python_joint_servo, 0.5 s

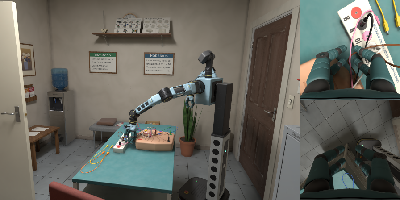R joints -37 132 9 124 -81 48 50, 372 -320 191, -2 -10 -99, -100 0 2, 24, tips 18 -20 131, 19 20 131, -19 20 131, -19 -20 131. L joints 75 67 -118 55 -90 51 -2, 422 645 64, -1 30 -96, 100 4 0, 15, tips 19 16 131, 19 -15 131, -19 -17 131, -19 16 131. Torso joints 827. Base. Camera -616 1716 693, 60 -77 -19, -79 -62 2
right.servo_j([-0.653, 2.310, 0.151, 2.170, -1.422, 0.844, 0.869])
right.gripper.move(0.024)
right.move_thumb(0.018, -0.020, 0.131)
right.move_index(0.019, 0.020, 0.131)
right.move_middle(-0.019, 0.020, 0.131)
right.move_ring(-0.019, -0.020, 0.131)
left.servo_j([1.309, 1.166, -2.052, 0.955, -1.570, 0.886, -0.034])
left.gripper.move(0.015)
left.move_thumb(0.019, 0.016, 0.131)
left.move_index(0.019, -0.015, 0.131)
left.move_middle(-0.019, -0.017, 0.131)
left.move_ring(-0.019, 0.016, 0.131)
torso.move(0.827)
base.move(0.000, 0.000, 0.000)

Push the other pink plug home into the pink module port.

right.gripper.move(0.023)
left.servo_j([1.285, 1.147, -2.049, 0.929, -1.554, 0.871, -0.042])
left.move_index(0.019, -0.016, 0.131)
left.move_middle(-0.019, -0.016, 0.131)
left.move_ring(-0.019, 0.015, 0.131)
